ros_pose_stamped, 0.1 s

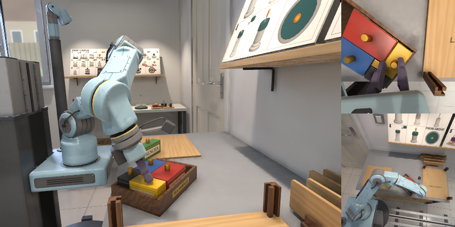R 343 -500 74, 39 2 -92, 15 -99 5, 26. Base. Camera 333 -955 291, 14 98 -16, 99 -15 -2
pose: {position: {x: 0.3429, y: -0.5002, z: 0.0741}, orientation: {x: 0.976, y: 0.079, z: 0.201, w: 0.007}}
gripper: {position: 0.0263}
base: {forward: 0.0000, left: 0.0000, turn_left: 0.000}

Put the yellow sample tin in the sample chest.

pose: {position: {x: 0.3435, y: -0.5015, z: 0.0761}, orientation: {x: 0.976, y: 0.079, z: 0.201, w: 0.007}}
gripper: {position: 0.0300}
